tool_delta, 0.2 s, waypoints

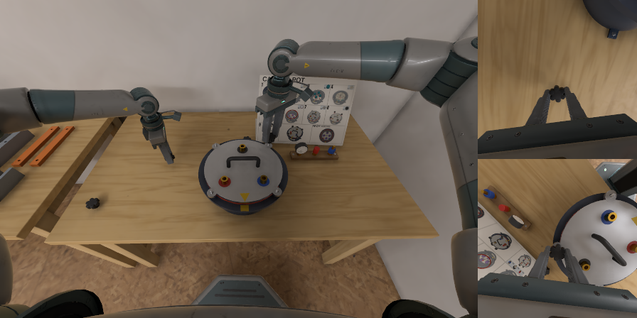R 114 427 475, 0 100 0, -79 0 -61, 37. L -291 553 486, 0 100 1, 34 0 -94, 37. Base. Camera 606, 0 76 65, 100 0 0

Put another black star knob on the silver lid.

R500500500500500500490 L517541455499500456463 B500500500
